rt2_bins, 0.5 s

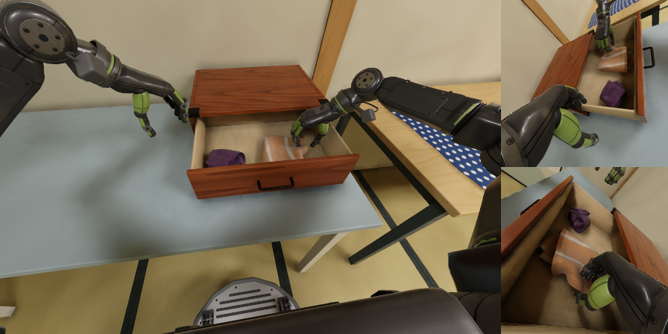R 517 -255 68, 1 5 -100, 25 97 5, 32, tips 15 23 124, 21 71 125, 4 70 125, -12 71 121, -28 72 109. L 482 135 208, 0 0 -100, -61 79 0, 66, tips 15 -6 125, 21 -87 126, 4 -87 125, -13 -87 122, -28 -90 109. Base. Head -8 49. Camera 99 -11 464, 65 -9 -76, -14 -99 0

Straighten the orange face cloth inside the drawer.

0 127 127 109 128 128 128 209 128 132 128 128 124 128 128 122 128 128 123 128 128 122 128 128 128 128 128 128 128 79 128 128 128 128 128 128 128 128 128 128 128 128 128 128 128 128 128 128 128 128
